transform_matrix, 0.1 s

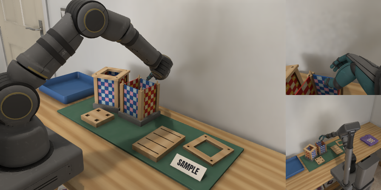R 636 27 185, 13 74 -66, 99 -14 3, 32, tips 12 18 104, 18 62 106, 3 62 105. Base. Camera -167 -582 559, 71 58 -41, 64 -77 3
matrix: 0.068 0.990 0.127 0.636 0.652 -0.141 0.745 0.027 0.755 0.032 -0.655 0.185; gripper: 0.032; thumb: 0.012 0.018 0.104; index: 0.018 0.062 0.106; middle: 0.003 0.062 0.105
base: 0.000 0.000 0.000

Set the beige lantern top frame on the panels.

matrix: 0.093 0.989 0.114 0.623 0.760 -0.145 0.634 -0.018 0.644 0.027 -0.765 0.200; gripper: 0.041; thumb: 0.012 0.012 0.104; index: 0.018 0.066 0.106; middle: 0.003 0.066 0.105
